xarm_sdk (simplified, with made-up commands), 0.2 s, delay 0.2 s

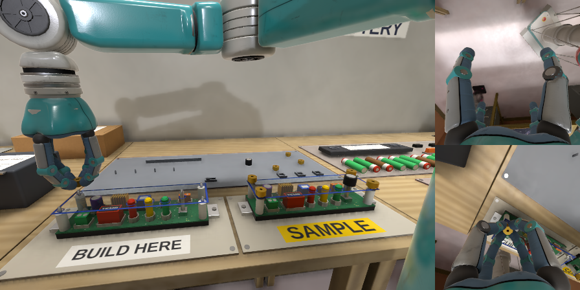R 484 -98 921, 1 0 -100, -78 -63 -1, 10, tips 0 -11 123, 12 0 122, 0 12 122, -11 0 122. L 312 399 1148, 0 0 -100, 0 -100 0, 126, tips 0 73 123, 73 0 123, 0 -73 123, -73 0 123. Base. Head -46 17. Camera 142 -67 1057, 67 -69 -29, -72 -70 0
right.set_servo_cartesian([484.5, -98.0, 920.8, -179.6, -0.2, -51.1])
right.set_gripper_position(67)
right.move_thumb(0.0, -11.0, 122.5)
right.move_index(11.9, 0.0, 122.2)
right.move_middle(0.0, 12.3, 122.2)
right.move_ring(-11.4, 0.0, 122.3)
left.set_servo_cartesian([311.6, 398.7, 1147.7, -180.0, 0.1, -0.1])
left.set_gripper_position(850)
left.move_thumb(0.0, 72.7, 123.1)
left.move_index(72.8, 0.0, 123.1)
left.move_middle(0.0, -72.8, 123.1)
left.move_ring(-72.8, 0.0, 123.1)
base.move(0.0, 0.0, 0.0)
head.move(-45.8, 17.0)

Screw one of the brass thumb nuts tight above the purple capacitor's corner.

right.set_servo_cartesian([485.0, -96.6, 918.8, -179.6, -0.1, -51.3])
right.set_gripper_position(0)
right.move_thumb(0.0, 4.9, 112.9)
right.move_index(-10.1, -2.0, 108.2)
right.move_middle(0.0, -8.7, 109.2)
right.move_ring(10.6, -2.0, 108.3)
left.set_servo_cartesian([311.4, 398.5, 1147.9, -180.0, 0.1, -0.1])
